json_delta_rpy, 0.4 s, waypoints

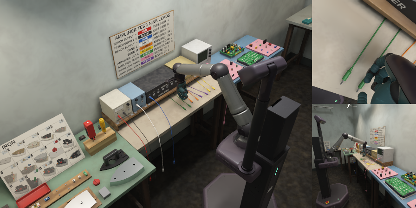R 554 -8 865, -73 3 -68, 67 -17 -72, 8, tips 17 30 106, 18 64 108, 6 43 74, -10 40 66, -21 39 60. Base. Camera -483 1051 2113, 60 -46 -65, -65 -76 -6

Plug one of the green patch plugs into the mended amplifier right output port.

{"arm": {"position": {"x": -7.6, "y": -13.0, "z": -11.1}, "rotation": {"roll": 19.0, "pitch": -2.7, "yaw": 30.1}, "grip": 0.09, "thumb": {"thumb_x": -0.3, "thumb_y": -0.3, "thumb_z": 0.1}, "index": {"index_x": -0.2, "index_y": 0.4, "index_z": -0.3}, "middle": {"middle_x": 0.0, "middle_y": 0.6, "middle_z": -0.6}, "ring": {"ring_x": 0.0, "ring_y": -0.1, "ring_z": -0.1}, "little": {"little_x": 0.2, "little_y": 0.0, "little_z": 0.1}}, "base": {"forward": 0.0, "left": -0.2, "turn_left": 0.0}}
